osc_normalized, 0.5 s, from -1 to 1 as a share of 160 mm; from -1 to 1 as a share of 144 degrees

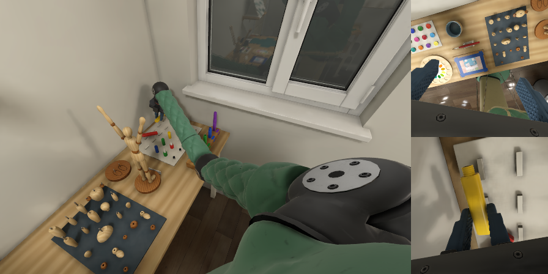R 994 -332 849, 22 12 -97, -83 -50 -25, 22. L 563 311 1410, 0 0 -100, 0 -100 0, 110. Base. Head -37 43. Camera 131 -46 1512, 58 -43 -69, -60 -80 1

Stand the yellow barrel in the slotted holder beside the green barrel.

[-0.703, 0.147, 0.260, 0.017, -0.144, 0.156, 0.69, -0.004, 0.000, 0.002, 0.000, 0.000, 0.000, -1.00, 0.000, 0.000, 0.000, 0.000, 0.000]
